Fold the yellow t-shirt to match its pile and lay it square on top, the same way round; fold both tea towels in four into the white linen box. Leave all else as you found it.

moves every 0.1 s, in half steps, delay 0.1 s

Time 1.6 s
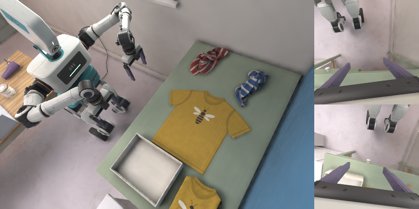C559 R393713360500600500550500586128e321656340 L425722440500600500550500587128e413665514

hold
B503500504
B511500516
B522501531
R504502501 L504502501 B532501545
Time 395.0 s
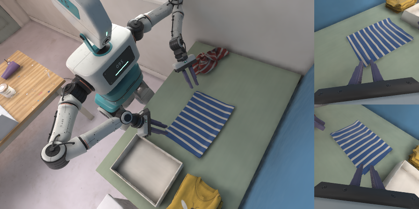C559 R466732341557582500501500400027e377651295 L507734408530580448413500450027e495672516

R570480485499520506500e574474523 L483486481508488506500
R572486485501520506500e574478527 L483490479507488504500e537504442
R573494488501522506500 L482496476507486504500
R576500492501524506503 L481498472508486506503
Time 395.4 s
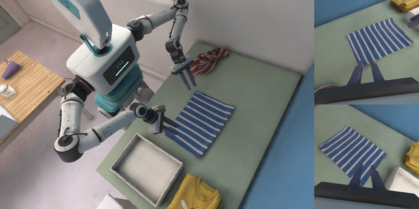C559 R482729338552585492484500401030e393647301 L503731403531585456419500442030e503674503

R585502494501524506500 L479500466508488506500
R592504496501524506500 L478500462507488504500
R592506498501524506500 L478500458507488504500
R589506501501522504500 L476500459506488507500
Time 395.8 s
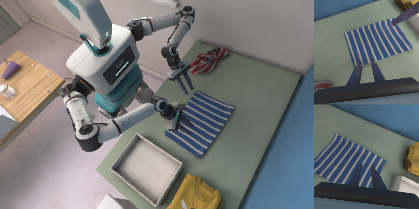C559 R502729337545588484466500406033e412650312 L499731395531588465425500434033e510676485

R581506503501522504500 L476500459506486507500
R571508505501522504503 L478502460505486505503
R559508506500518502500 L480502462505490505500
R547510507500514500500 L485506463505492505500
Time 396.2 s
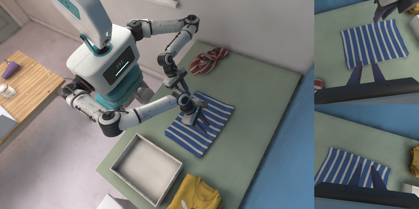C559 R519731339537590479451500413033e427655326 L494731386530591472432500427033e512677468

R541514507500510500500 L487510462503490505500
R539518509500508500500 L487516464503490505500
R533520510500508500500 L489522464503492503500
R525518508500508498500 L492522467503494503500
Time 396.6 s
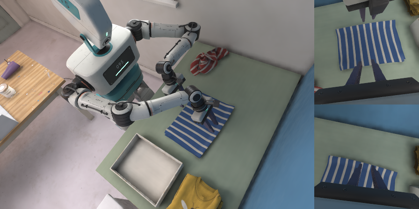C559 R528735341534591476444500417036e434661338 L491734378528593477438500422036e510679455

R516514506500506498500 L494516475500494502500
R510508506 L497510486500496502500
L499504496
hold
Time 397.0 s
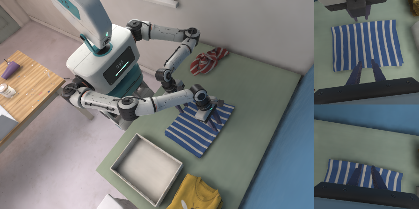C559 R531737343534591475441500419036e436663342 L490737373527594480441500419036e509680451

R500500498500502500500
hold
hold
R500512500 L502514500
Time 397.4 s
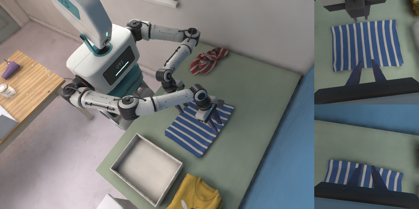C559 R531737342533591475440500420036e436663342 L490737373527594480441500420036e509680451

R501526498 L502528500
R501538498 L504538501
R500542498 L504542501
R500538498 L502538501
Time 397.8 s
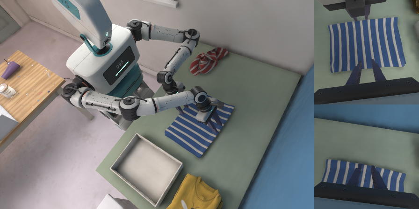C559 R531744342533591475440500420036e436668343 L490744373527594480441500420036e509684452

R500530500 L502530500
R500522500 L502524500
R500518500 L502518500
R500512500 L500512500
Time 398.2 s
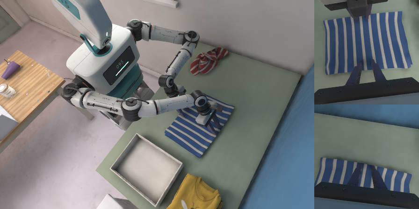C559 R531750342533591475440500420036e437671344 L491750373527594480441500420036e508687453

R500506500
hold
hold
R500506500500500500492 L498506500500500500492
hold
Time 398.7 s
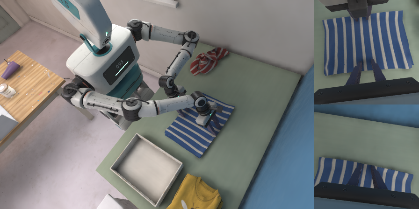C559 R531750342534591474440500420036e437671344 L491750373528594479441500420036e508687453

hold
hold
hold
hold
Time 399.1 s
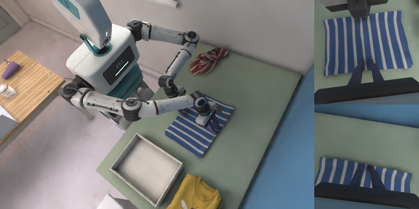C559 R531750342534590474440500420028e437671344 L491750373528594479441500420028e508687453

R498506500500500502493 L500506502500500502493
hold
hold
hold
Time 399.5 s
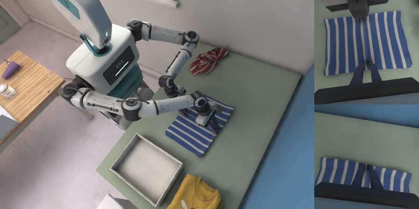C559 R531750342534591474440500420021e437671344 L491750373528594479440499420022e508687453

R500506500500500500493 L500506500502500500493
hold
hold
hold
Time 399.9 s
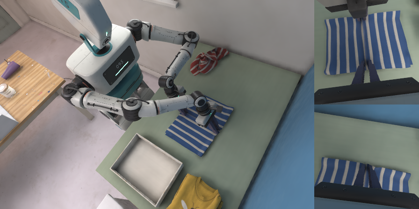C559 R531750342534590474440500420015e437671344 L491750373528594479441500420015e508687453

R498506500500500502494 L500506500500500502494
hold
L499506502500500500497
hold
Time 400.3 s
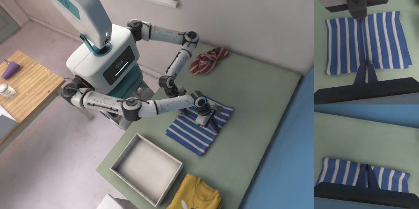C559 R531750342534590474440499420008e437671344 L491750373528594479441500420003e508687453

R500506500502500500495
hold
hold
hold
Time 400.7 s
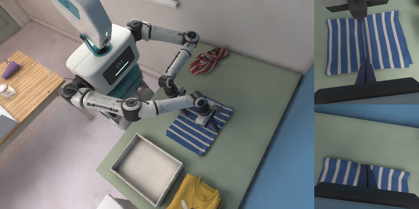C559 R531750342534590475440500420002e436671344 L491750373528593479441500420003e508687453

hold
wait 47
R500494500 L499494502
R498478500 L499478502
R498458499 L498458500
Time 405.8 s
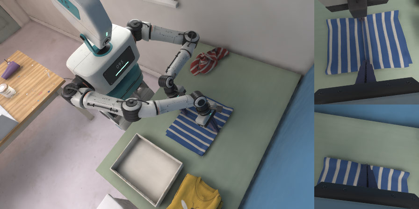C559 R531748342534591475440500420002e436670343 L491748373528594479441500420003e508686453

R498446500 L496446499
R496442501 L494442501
R496444501 L494442501
R494444501 L494444501
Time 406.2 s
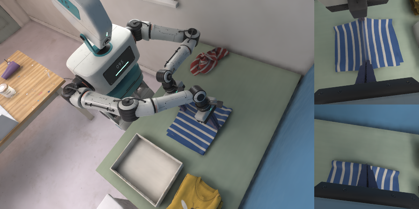C559 R530736342534591475440500420002e435662340 L490736373528594479441500420003e510680452

R494444499 L494444499500500502500
R492442500499500502500 L492442500
R490442500e494460499 L487442499499500502500
R485440499499500502500 L485442499497500503500
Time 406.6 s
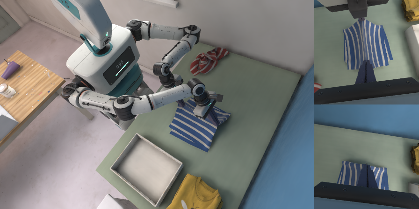C559 R528723342533591474440499420002e434654339 L488723373527594478440498420003e510674450

R483440498 L483440498497500503500e503454495
R481444496498500500500 L478442495497500503500e502442491
R478446495498500500500 L476444495e497450488
R476448494499500502500 L476450494499500502500e495452487
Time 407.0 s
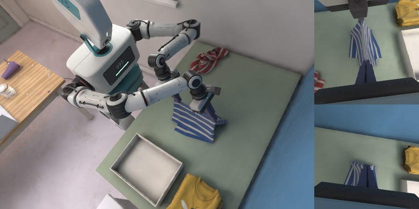C559 R524710342533590473440498420002e430645335 L483710373525594476440495420003e510663448

R476456494499500502500 L475458492497500505500e494452493
R475460490497500503500 L475460490493500506500e495466495
R471464489495500505500 L470462487491500506500e496482493
R467468481493500506500 L465468482492500508500e494490485
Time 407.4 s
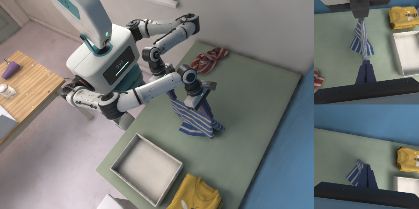C559 R518701340531591471441494420002e426640333 L477701370522593471441489420003e509656446

R461470476493500506500 L461470474492500508500e493490479
R456472472493502506500 L456472470489500507500e490488474
R453474468493502506500 L451474467489500507500
R450478465493500506500 L448476465490500509500
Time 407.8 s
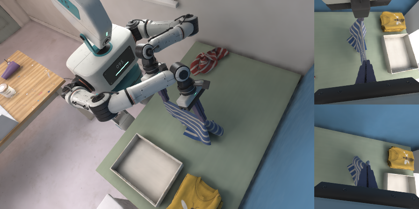C559 R508694334527590466441488421002e420634328 L468694364517592465442480421003e506653440

R450480463493500506500 L448480463490500509500
R457486467495500505500 L457486467491500506500
R468492477497500505500 L470492476495500503500
R483498490 L483496488497502503500
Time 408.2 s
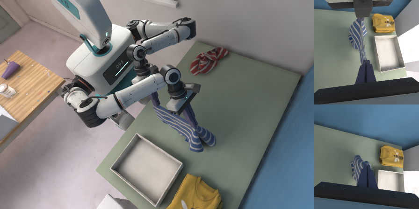C559 R499691326525589462441483421002e413631322 L458691357513590459443473422003e503652433

R495500497
hold
hold
hold
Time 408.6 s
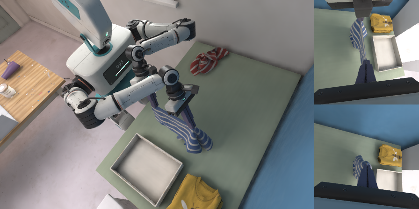C559 R498691326524589462441482421002e413631321 L458691356512590458442472423003e503652433

hold
hold
hold
hold
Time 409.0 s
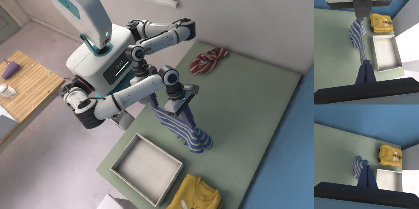C559 R498691326524589462441482421002e413631321 L458691356512590458442472423003e503652433

hold
hold
hold
hold
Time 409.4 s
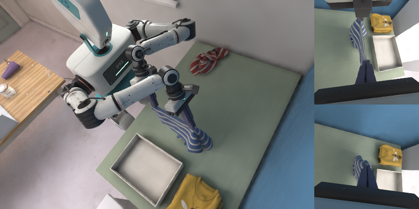C559 R498691326524589462441482421002e413631321 L458691356512590458442472423003e503652433

hold
hold
hold
hold
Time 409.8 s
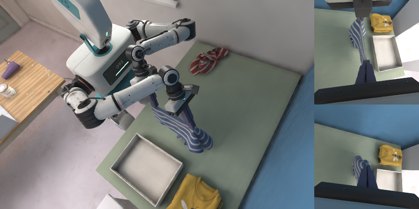C559 R498691326524589462441482421002e413631321 L458691356512590458442472423003e503652433

hold
hold
hold
hold
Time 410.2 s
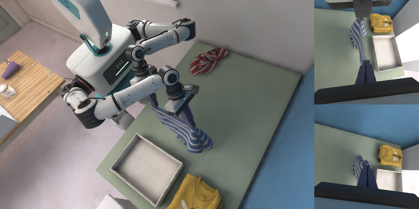C559 R498691326524589462441482421002e413631321 L458691356512590458442472423003e503652433

hold
hold
hold
hold
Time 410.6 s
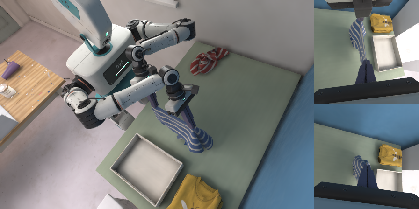C559 R498691326524589462441482421002e413631321 L458691356512590458442472423003e503652433

hold
hold
hold
hold
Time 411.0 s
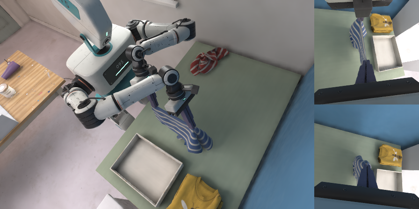C559 R498691326524589462441482421002e413631321 L458691356512590458442472423003e503652433

hold
hold
hold
hold
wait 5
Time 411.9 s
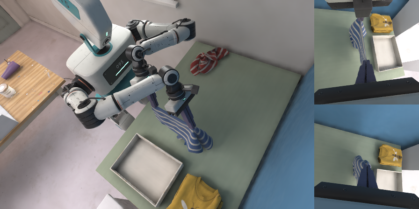C559 R498691326524589462441482421002e413631321 L458691356512590458442472423003e503652433

hold
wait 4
R500500500500500500510
R500500500500500500507
hold
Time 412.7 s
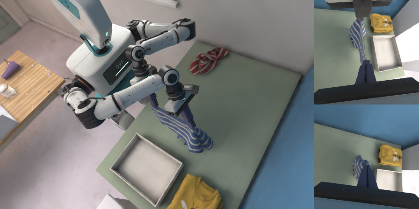C559 R498691326524589462441483421002e413631321 L458691356512590458442472423003e503652433

hold
hold
R500498500
R500498500500500500515
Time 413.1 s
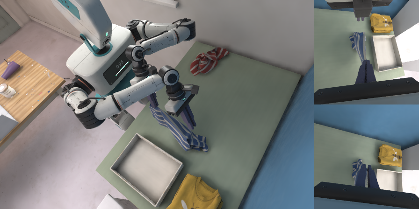C559 R498691326524589462441482421008e413631321 L458691356512590458442472423003e503652433

R500496500
R500494500500498498524 L500500500500498500500
R500490498501496496500 L502498501500496502500
R496486493502494493503 L507494504499492504500
